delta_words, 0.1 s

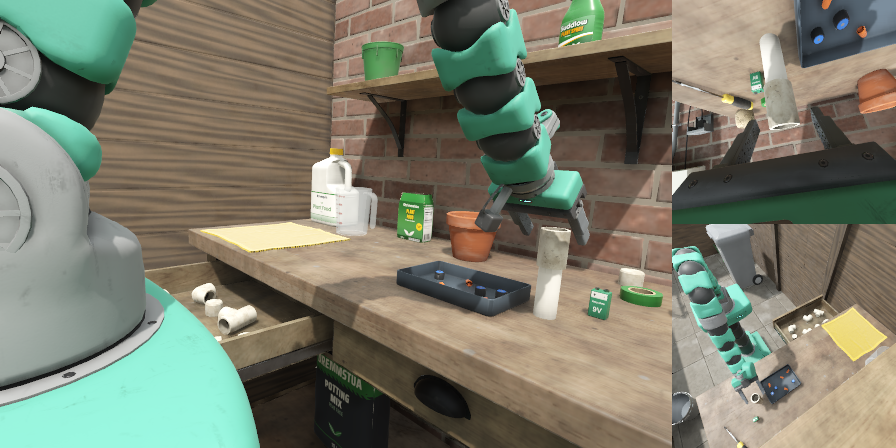R 340 99 605, 60 64 47, -61 0 79, 72. Camera 398, 1 16 99, 100 -4 0

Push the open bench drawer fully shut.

R left 22 up 12 near 17
